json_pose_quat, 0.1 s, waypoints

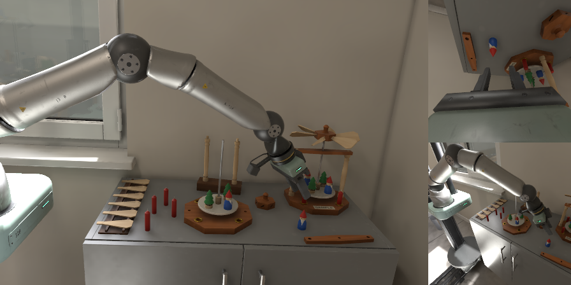R 812 154 111, 52 18 -84, -33 94 0, 40. Camera 522 -693 492, 5 96 -29, 100 -4 5
{"arm": {"position": [0.812, 0.154, 0.111], "rotation": [0.281, -0.162, 0.945, 0.048], "gripper": 0.040}}

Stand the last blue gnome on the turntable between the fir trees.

{"arm": {"position": [0.806, 0.138, 0.103], "rotation": [0.284, -0.241, 0.925, 0.077], "gripper": 0.043}}
